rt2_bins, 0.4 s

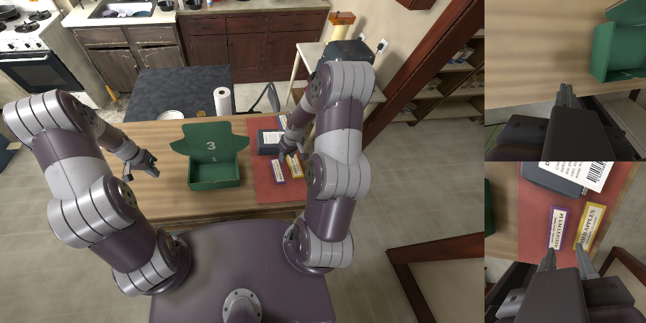R 433 -247 1040, 1 -3 -100, 42 -91 3, 40. L 404 312 1047, -1 -17 -98, -22 -96 17, 0. Base. Head -6 58. Camera 12 -6 1714, 53 -5 -85, -10 -99 0

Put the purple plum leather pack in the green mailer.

0 128 131 125 128 128 116 48 128 128 128 128 128 128 241 128 128 128 128 128
